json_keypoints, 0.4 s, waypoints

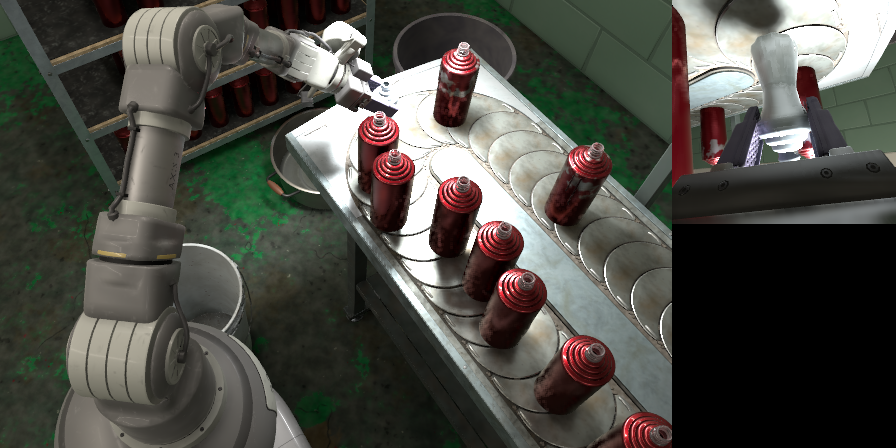R 624 319 870, 73 -26 -64, 35 94 2, 48. Camera 119 -348 1717, 27 47 -84, 85 -52 -2
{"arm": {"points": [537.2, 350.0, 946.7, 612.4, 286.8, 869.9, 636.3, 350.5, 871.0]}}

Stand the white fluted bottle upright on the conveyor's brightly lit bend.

{"arm": {"points": [563.4, 339.7, 915.9, 641.1, 281.5, 839.5, 661.1, 336.0, 840.4]}}
